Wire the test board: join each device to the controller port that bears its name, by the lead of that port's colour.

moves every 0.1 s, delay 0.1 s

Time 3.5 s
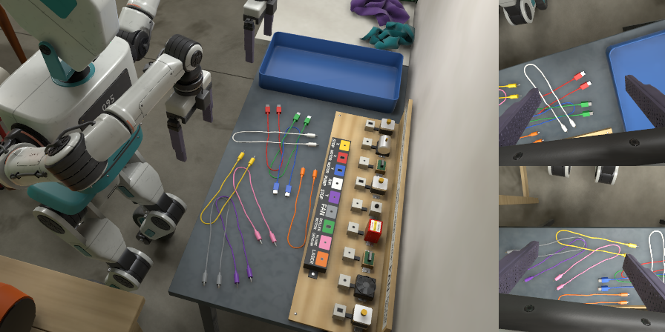C553 R469715433500600500541500591128e424660374 L510720529500600500541500591128e448659571

hold
R500498500 L500498500
R500492500e500492500 L500492500e500492500
R500484500e500483500 L500483500e500483500
R500477500e500478500 L500477500e500478500
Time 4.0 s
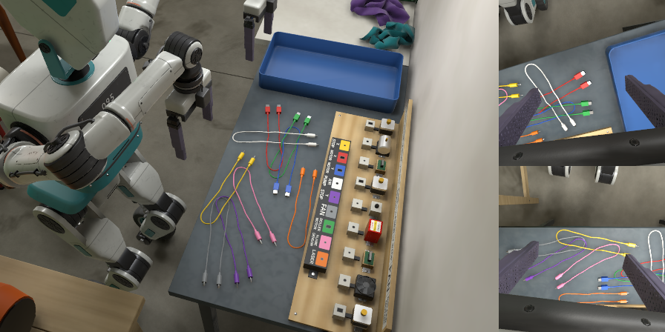C553 R469712433500600500541500591128e424659374 L510717529500600500541500591128e448658571

R500474500e500477501 L500474500e500477499
R500476500e500478501 L500476500e500478499
R500479500e500479500 L500479500e500479499
R500480500e500480500 L500480500e500480500
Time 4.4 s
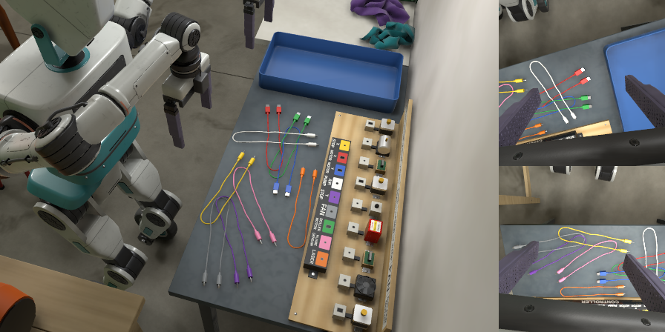C553 R469701433500600500541500591128e424649374 L510706529500600500541500591128e448648570

R500480500e500480500 L500481500e500480500
R500481500e500480500 L500481500e500480500
R500484500e500481499 L500484500e500481501
R500491500e501486498 L500491500e501487502
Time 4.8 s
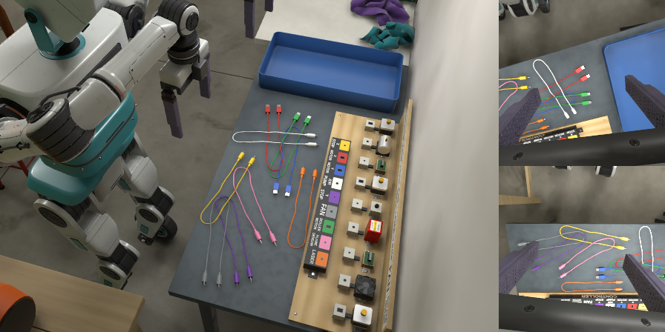C553 R469692433500600500541500591128e424640374 L510697529500600500541500591128e448639570

hold
hold
hold
hold
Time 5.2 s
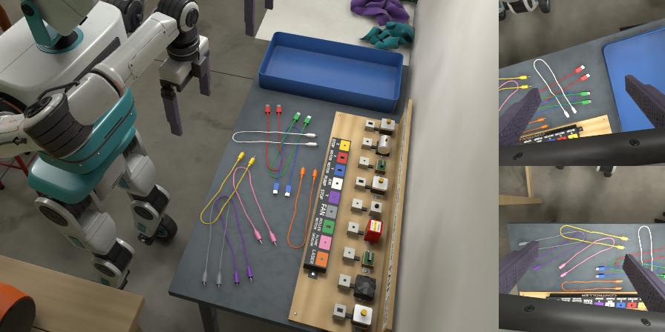C553 R469691433500600500541500591128e425636374 L510696529500600500541500591128e448636571

hold
B501500504
B505500514
B510500529
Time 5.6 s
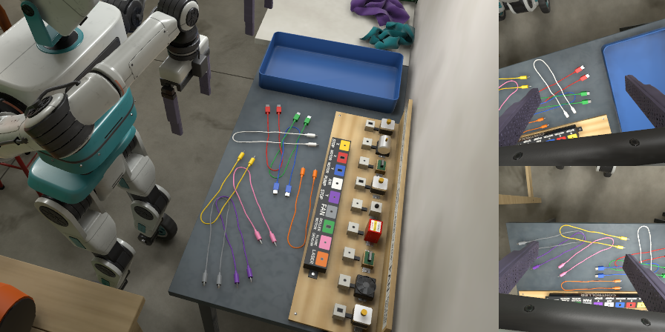C553 R469691434500600500540500592128e425636374 L510696530500600500540500592128e448636571

R501500501 L501500501 B515501544
B518501555
L500500502 B521501563
L499500501 B522501568
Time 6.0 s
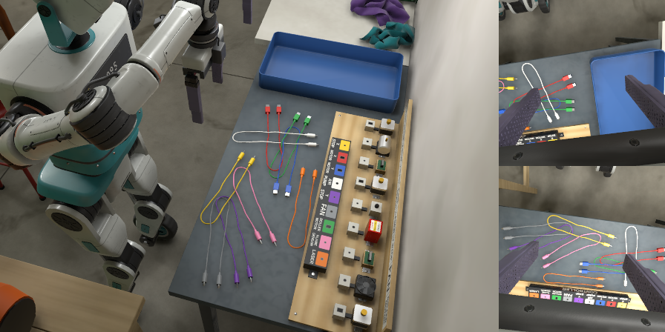C553 R479691445500600500527500596128e442636378 L506696546500600500527500596128e440636576

B523501568
R500500501 B522501565
B519502559
B515501549
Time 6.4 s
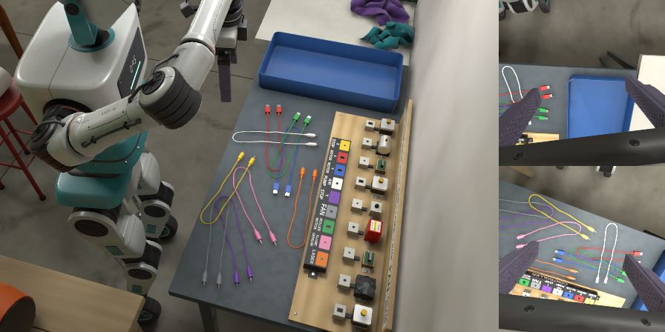C553 R491691462500600500506500600128e468636389 L496696567500600500506500600128e424636583

B512501536
L500499499 B507500521
R501500498 B504500505
L500500498 B508500487
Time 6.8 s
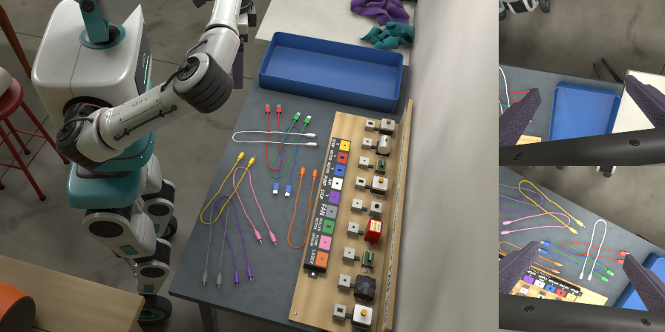C553 R495691471500600500496500600128e481636399 L490696576500600500496500600128e415636586

B519499469
R503501499 L504501499 B530499454
R504501498 B538498444
L502500499 B542498440
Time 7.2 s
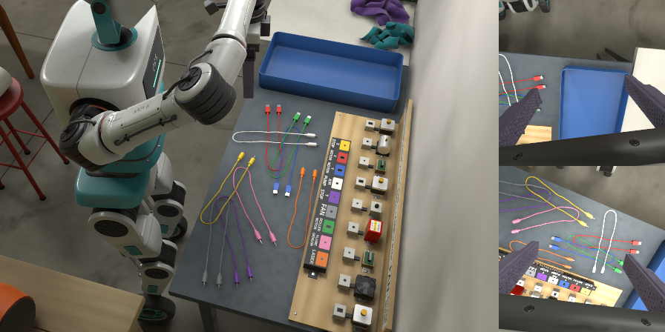C553 R505691461500600500507500600128e483636392 L511696565500600500507500600128e434636584

R499500499 B540498441
B534498449
B525499462
B513500480
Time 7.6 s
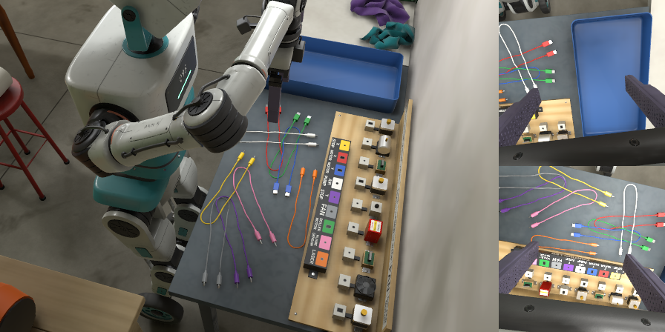C553 R521691442500600500524500597128e487636377 L545696543500600500524500597128e473635575

R498499502
L497499503
R499499502
R501500500
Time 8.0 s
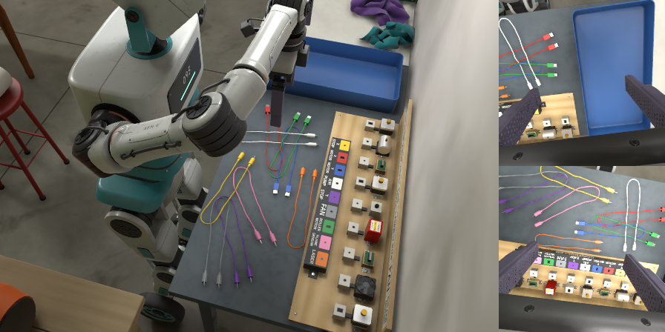C553 R522690440500600500526500597128e488636374 L547696542500600500526500597128e480635573

hold
hold
hold
Le501503502
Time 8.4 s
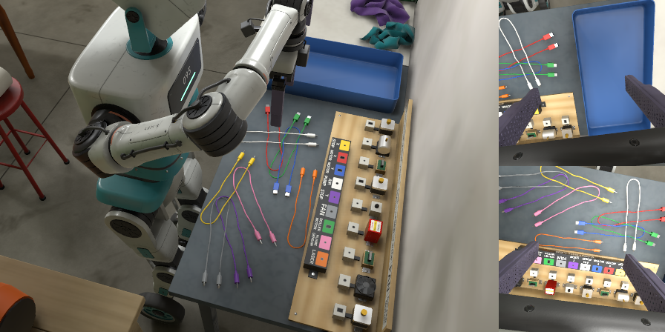C553 R522691440500600500526500597128e488636374 L548696541500600500526500597128e480636573

Le504509505
Le505513507
R499499502501500501500 L499503501499499500460
R497496508506500503500 L498509503496498501460
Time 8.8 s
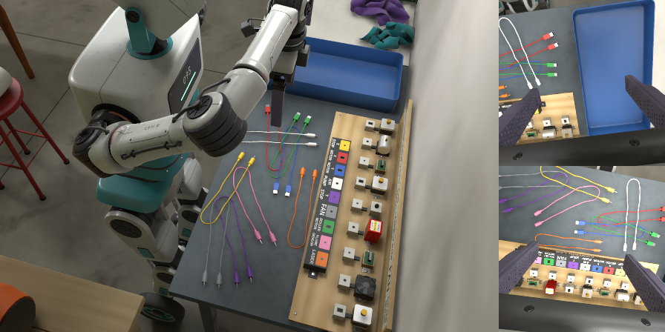C553 R522691440500600500526500597128e488636374 L548696541500600500526500597128e481639575

R494492517513500505500 L496519506491497503460
R489484530523501509500 L494535507483496505500
R486476540531502513500 L492550502477496507500
R486467543536504516500 L492558485474501510460e503563516
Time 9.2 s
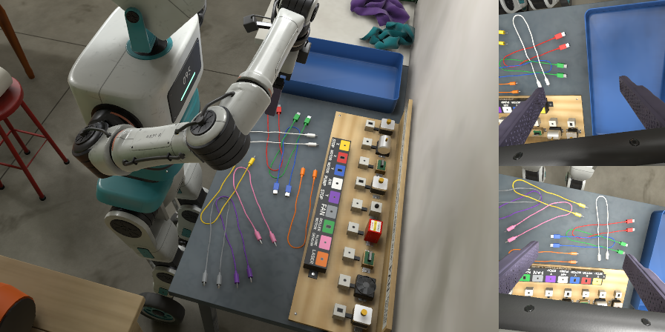C553 R518685450490596527528477593128e489640371 L545708544495598480520521596100e480652582

R489460538537506518500 L493557470475505510460e509554506
R495459525534507517500 L494546462480508508460e516566498
R498459518530506515500 L496535458485511506460e523569489
R502456513529507516500 L495531453487513506460
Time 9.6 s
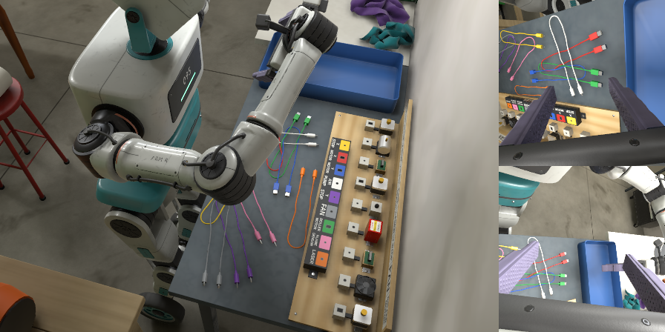C553 R514668465474564572546442568128e492654362 L543730530479583448523555580069e484682586

R508447506532509519500e499533482 L494528442487516506470
R515442495534511521500e496536480 L492525433488520505500e536544465
R522441484533512523500e494538481 L490519429490522503500e539527462
R528443474532512523500e493538484 L487513430493524502500e540517459
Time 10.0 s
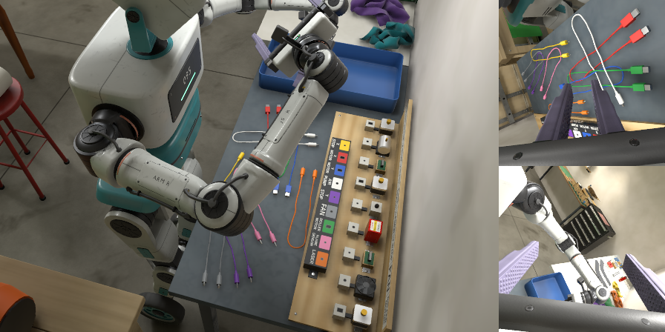C553 R519644466475514596572436528128e491668353 L539742503457570443537571560028e498706573

R532448465531511523500e490537485 L484509433495526500500e542508454
R536455457529511523500 L481506436498528498500e543496451
R539463450528511523500 L479504439502530495500e544484445
R541471444527511523500 L480503446506532492500e542474439
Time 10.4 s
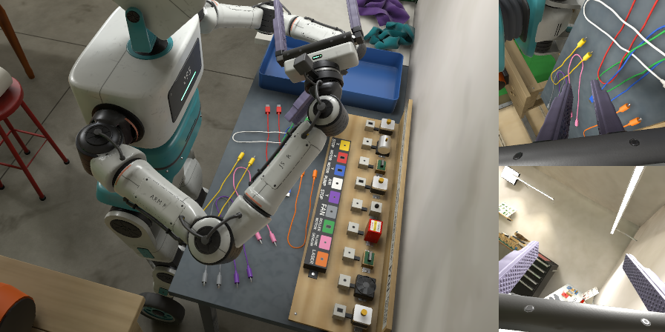C553 R534622449497464593592462489128e487683346 L532746473436568463558574535028e517710552

R542479439525511523500 L482502454510534488500e538463432
R541487436524510523500 L488501465515534484500e530452427
R540495434523509523500 L497498477518532481500e519445426
R539503432522509523500 L508494487521530478500e507440430
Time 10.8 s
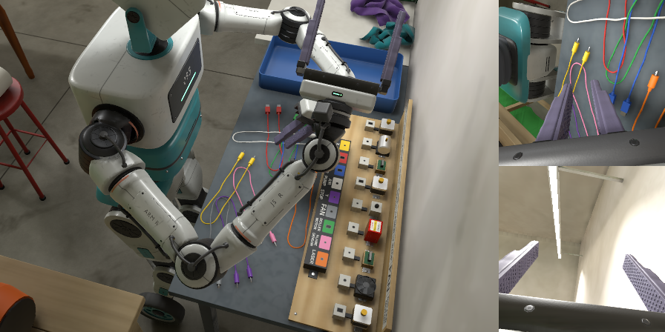C553 R553614421529437572594506467128e480697342 L525746455444582511583555510028e534694521

R537511431522509523500 L519489496523527475500e494438433
R533519431522508523500 L527485501524523472500e484446439
R530526432521508522500 L531484505524520470500e480465446
R528532433520507522500 L530498505521515474500e483491459
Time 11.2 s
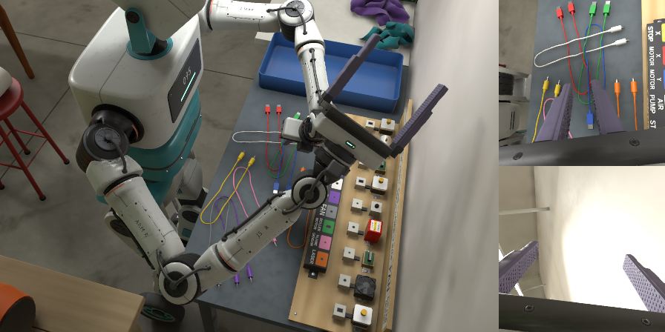C553 R569620390561434544579550465128e471707338 L534741453491583556597519487028e532669491

R524538435520507523500 L524527504513508483500e490516469
R520545437519507523500 L516552502506504492500e495533481
R515550440519506523500e488507497 L507561501e496539486
R509554443519505524500e472501487 L501554500e495534490
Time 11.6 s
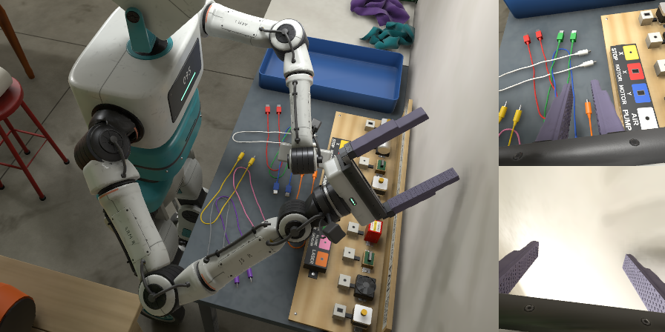C553 R579642357587454515549585481128e459714334 L544759455516570569597501477028e526678475

R502559447519505524500e467493482 L500538500
R496562449519505524500e466491483 L499521500
R491564456519503525500 L500508499
R484566463520503525500
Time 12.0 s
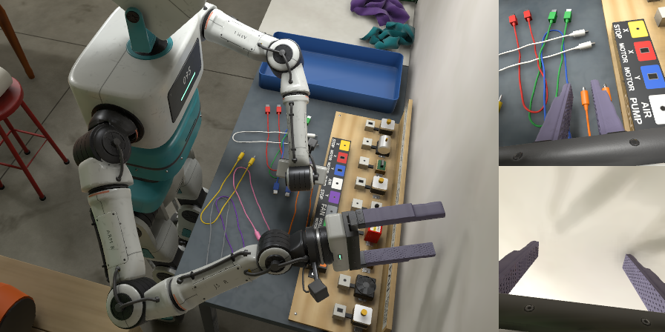C553 R578666337598482502518598504128e447712328 L544770455516571569597501477028e525685473

R476568469520502526500 L500500500
R469567476519501527500
R462565483518500527500
R455562492519498528500
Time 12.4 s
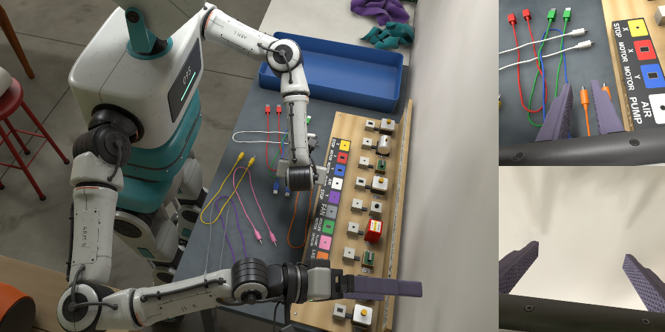C553 R564699324596527501474589537128e426696320 L544770455516571569597500477028e525685473

R448557500519497529500
R441550509518495529500
R436542517518494529500
R432533522517492529500
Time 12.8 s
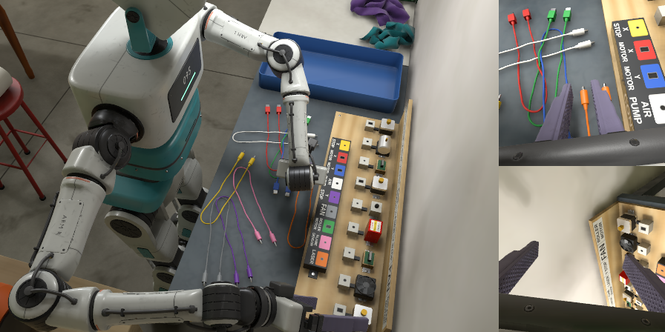C553 R542720326579559516443561554128e415685319 L544770455516571569597500477028e525685473

R429524527516489529500
R430516529515488529500
R434509528513487527500
R445504523510488521500
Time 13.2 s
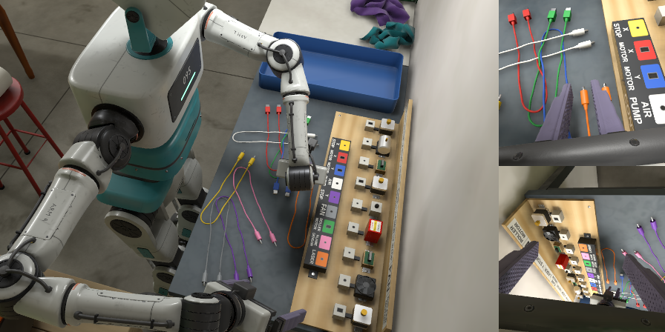C553 R511730337543580542417517553128e408673321 L544770455516571569597500477028e525685473

R463501516505493512500
R479500509502497505500
R492500504
R499500501
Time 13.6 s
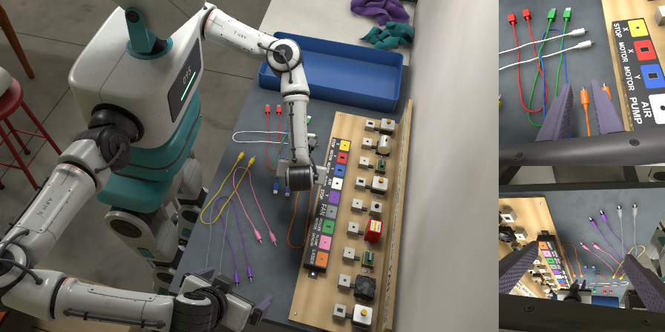C553 R496730343526582551411500546128e405667322 L544770455516571569597500477028e525685473

hold
hold
L500508500500500499500
L500516500
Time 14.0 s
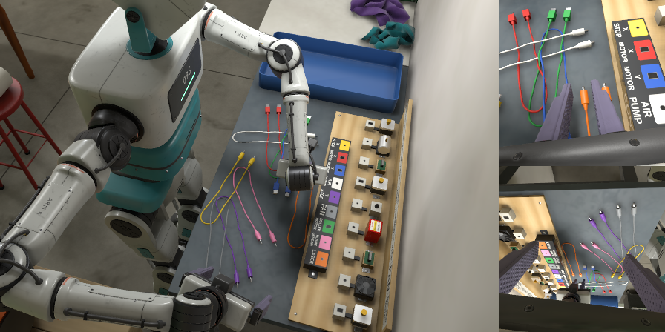C553 R497730344526582551411500546128e405667322 L544770455516571569597500477028e525685473

L500518500
L500516500500500500490
L500511500
L500506500500500500472
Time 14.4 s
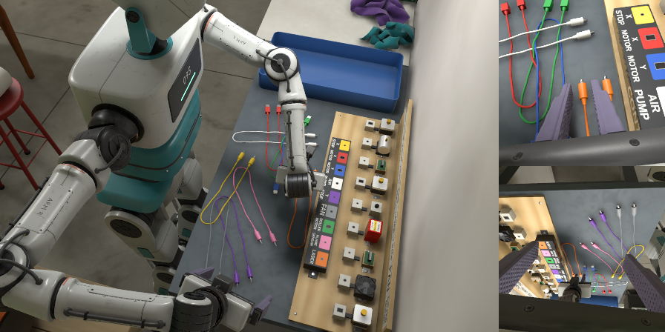C553 R497730343526582551411500546128e405667322 L544778455516571569597500477027e523691472

hold
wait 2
L501501499
L503496495498500500500
L506489489495499501500
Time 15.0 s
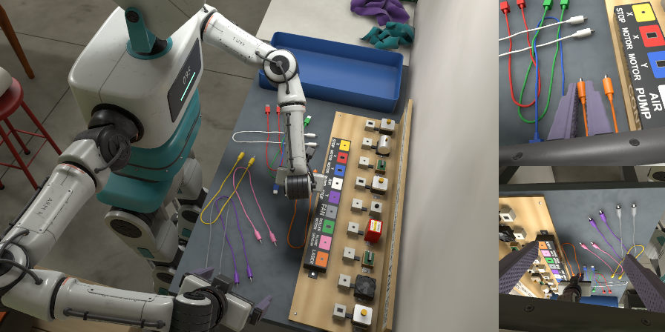C553 R497730344526582551411500546128e405667322 L544778455516570569597500477011e523691471

L511477481488497503500
L515467473479495504500e516467522
Re500501500 L519464467470492505500e520463537
L522466463463490505500e520470550
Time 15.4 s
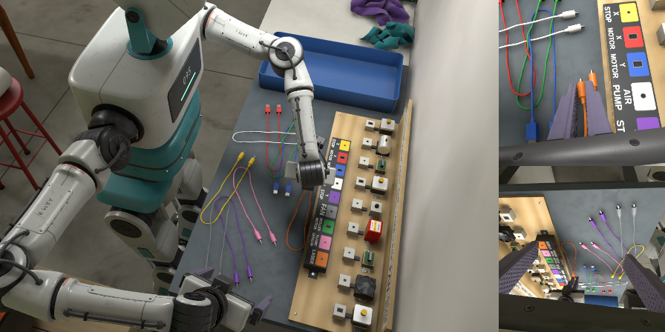C553 R497730343526582551411500546128e405668322 L548769446511583555598499481011e527682476

L524474459459490505500e518486555
L526483457456490503500e514501560
Re500499500 L527491456455489501500e509516559
L527497454455489500500e504530554
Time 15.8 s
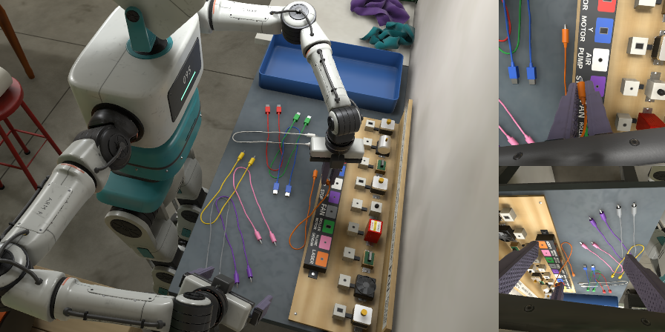C553 R497730343526582551411500546128e405668322 L559757428501600498600499497011e535675499

L529503451457490497500e499538539
L527509453461491496500
L519517467474493497500
L510524483487496498500
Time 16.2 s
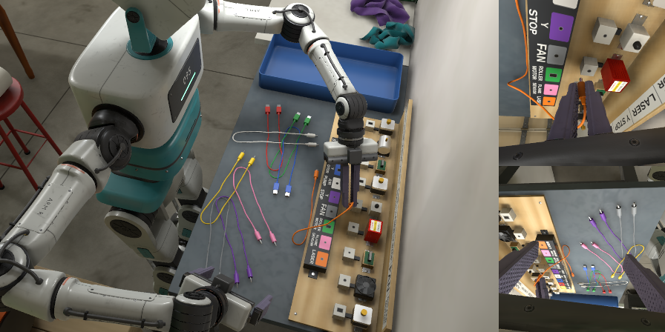C553 R497730343526582551411500546128e405668322 L571757407507579439599500512011e535691516

L504520492
L501512498498500499500
L499505500
hold
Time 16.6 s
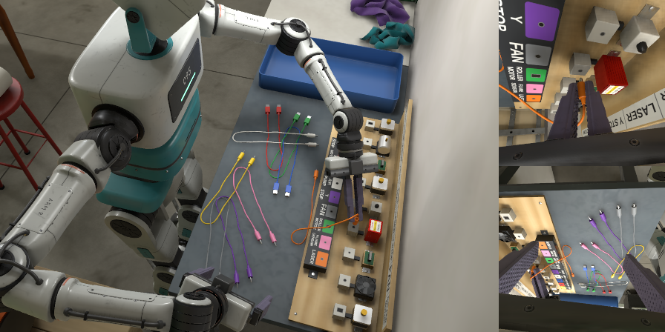C553 R497730343526582551411500546128e405668322 L574764403511571430599500516011e533700515

hold
hold
hold
hold
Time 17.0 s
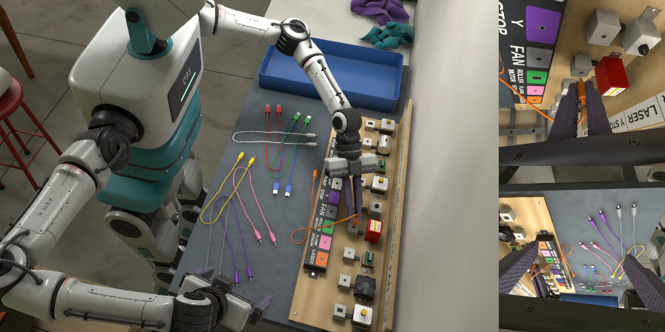C553 R497730343526582551411500546128e405668322 L574765403511571430599500515011e533700515

hold
L500501500
L501503499
L502506499500499501500
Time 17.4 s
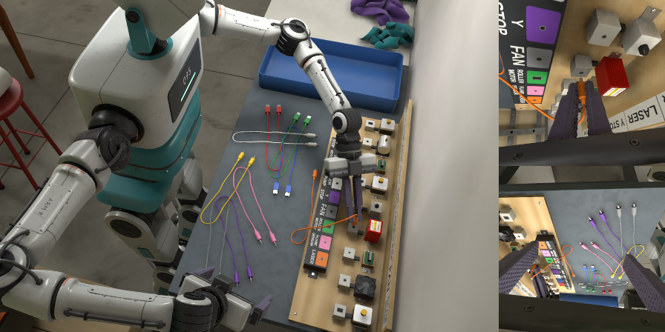C553 R497730343526582551411500546128e405668322 L574765403511571430599500515011e533700515

L501508500
L500508500501500500500
L500508501
L499511503
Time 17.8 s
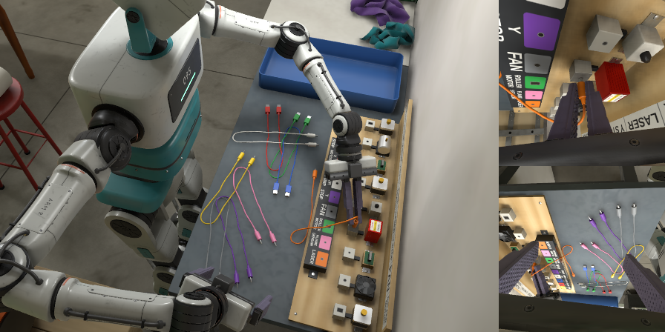C553 R497730344526582551411500546128e405668322 L574767403511571430599500516011e533702514

L499515504502500501500
L499518504504500501500
L498521505
L498523506505500501500
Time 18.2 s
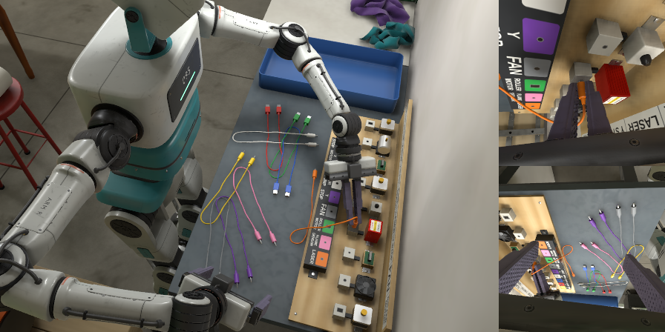C553 R496730344526582551411500546128e405668322 L574768403511570430599500516011e532703514

L498520506
L498518506
L499511503503500502500
L499503500502500501500e501496498
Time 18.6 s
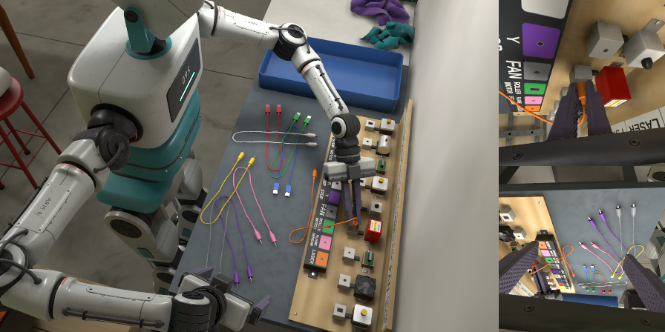C553 R496730344526582551411500546128e405668322 L574769403512570430599499516011e532704514

L500501499e502494496
L500501499501500501500e501497497
hold
hold
